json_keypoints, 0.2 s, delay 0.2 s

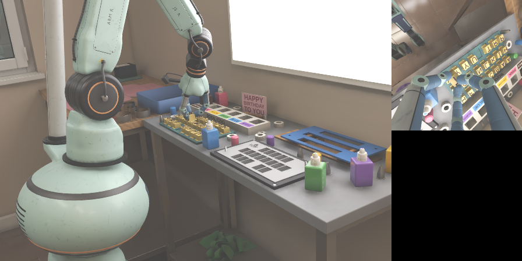R 308 131 104, 0 40 -92, 88 44 19, 16, tips 0 -20 146, 7 4 142, -16 11 146. Base. Camera -303 -1029 471, 45 84 -31, 86 -50 -9
{"arm": {"points": [308.3, 82.3, 213.6, 292.1, 122.8, 100.4, 323.5, 138.3, 107.1], "thumb": [0.0, -20.0, 146.1], "index": [6.9, 4.4, 141.9], "middle": [-15.8, 11.1, 146.3]}, "base": [0.0, 0.0, 0.000]}

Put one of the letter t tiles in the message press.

{"arm": {"points": [296.8, -10.4, 230.9, 286.0, 30.5, 118.1, 304.2, 39.5, 121.5], "thumb": [0.0, -12.4, 143.0], "index": [6.5, 4.1, 141.7], "middle": [-9.5, -0.5, 141.3]}, "base": [-0.1, 0.0, 0.000]}
